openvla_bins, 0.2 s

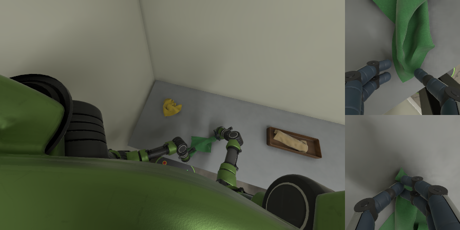R 350 163 995, 3 33 94, 51 80 -30, 0, tips 0 -7 146, 12 6 148, -12 1 146. L 83 291 937, 5 25 97, 45 86 -25, 37, tips 0 28 146, 12 -26 147, -12 -26 146. Base. Head 18 66. Camera 1804, 0 -41 -91

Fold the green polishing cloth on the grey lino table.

128 128 128 128 128 128 0 128 128 128 128 128 128 128 128 128 128 126 125 126 127 126 75 128 128 128 128 128 128 128 128 128 128 128 128 128 128
